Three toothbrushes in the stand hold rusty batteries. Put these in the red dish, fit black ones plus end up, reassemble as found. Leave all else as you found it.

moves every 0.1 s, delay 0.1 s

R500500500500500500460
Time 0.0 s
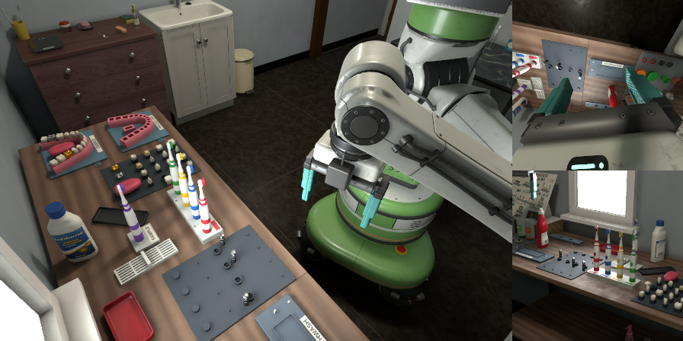C543 R534605338500600500584500446094e603582308

R497501503499500501460
R493504507498501502460
R485509514496503504500e489496498
R475514522493505506500e481485497
R468518528491505508460e476475496
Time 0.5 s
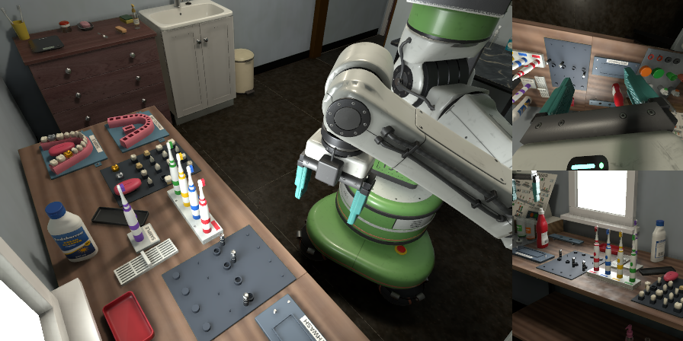C543 R530608342495600495583501444083e600582308

R464520532490506510460e469464498
R463522534489507510500e458468499
R463521535489507510500e447481501
R463521535490506511500e439493506
R462520535490506511500
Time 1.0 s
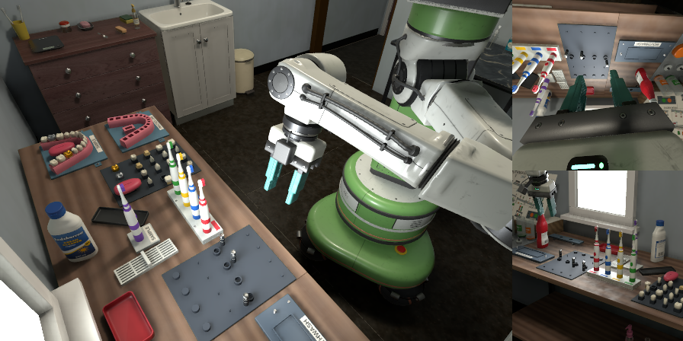C543 R511619359477595478575503434039e579568308

R462520534490507510500
R462520534489507510500
R463520535489507510500
R463520535489507510500e435507535
R464519533490506510500e443507536
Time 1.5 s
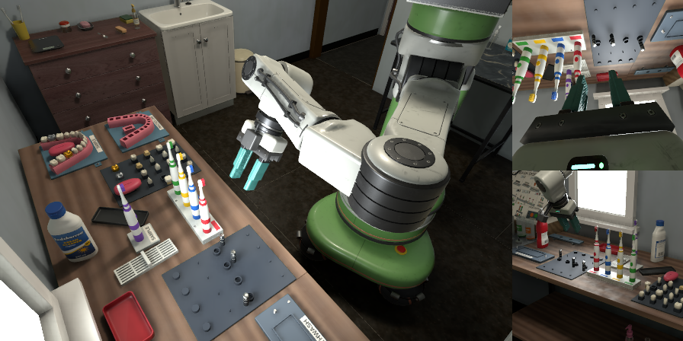C543 R491630378457583465566502425039e543570318

R466517532491506509500e449505539
R474513525493505507500e461494535
R483509517495503505500e475492524
R491504508497502503500e487495514
hold
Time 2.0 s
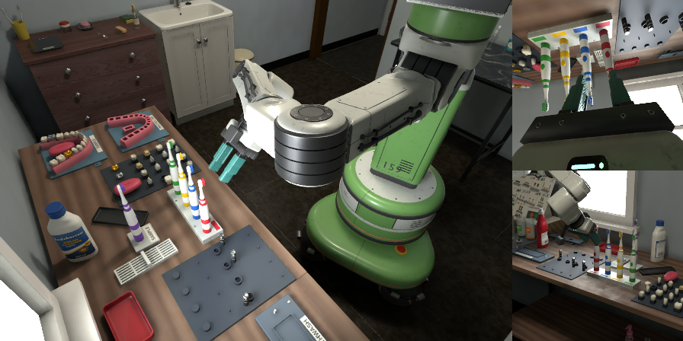C543 R477638391443571458559500420039e519570337

hold
hold
hold
R500502500e501504499
R500509500e500510500
R500517500e500516500
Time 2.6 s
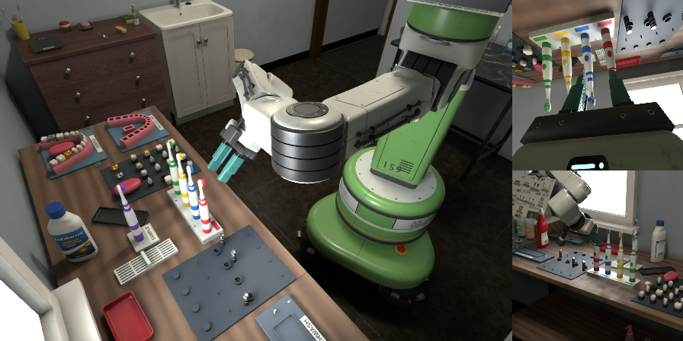C543 R476638391443571458559500419039e518570338

R500523500e499522501
R500522500e500522500
R500521500e500521500
R500521500e500522500
R501519500e500519500
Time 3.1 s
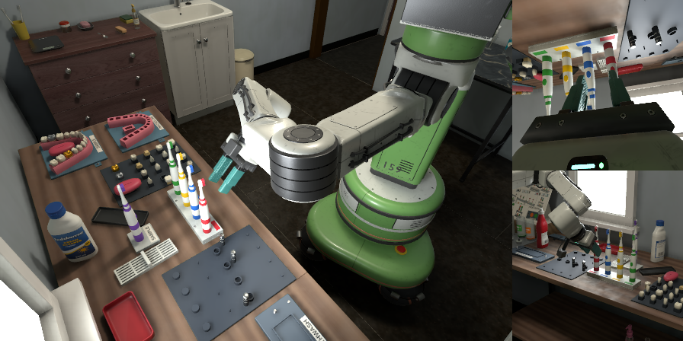C543 R476649391443571458559500419039e518580338

R500517500e500517500
R500515500e500517501
R500509500e501512500
hold
hold
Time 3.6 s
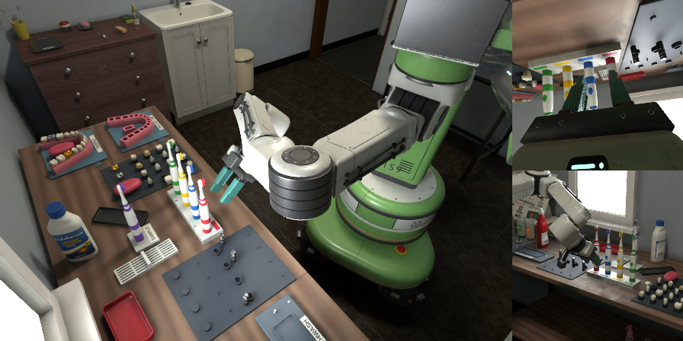C543 R476658391443571458559500419039e518589338

hold
hold
hold
R500501496
R500502491
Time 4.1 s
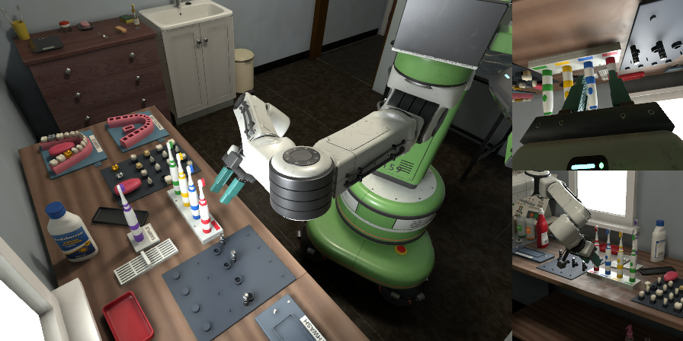C543 R476658391443571458559500419039e518589338

R501503484
R501503479
R501503481e516496485
R500502488e510497491
R500501494e504498497
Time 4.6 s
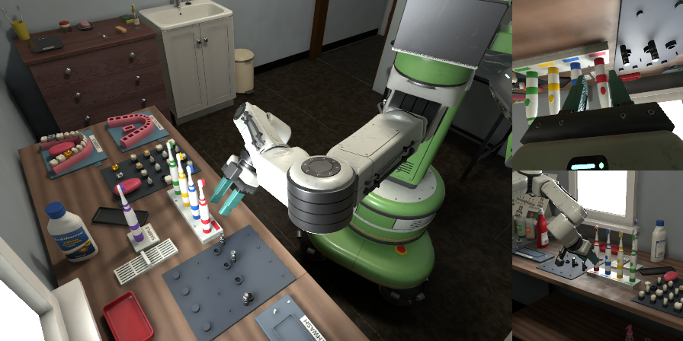C543 R477659383443571458559500419039e525589331

R500500498501499500500
hold
R500500500500500500500
hold
R497500498
R493500495
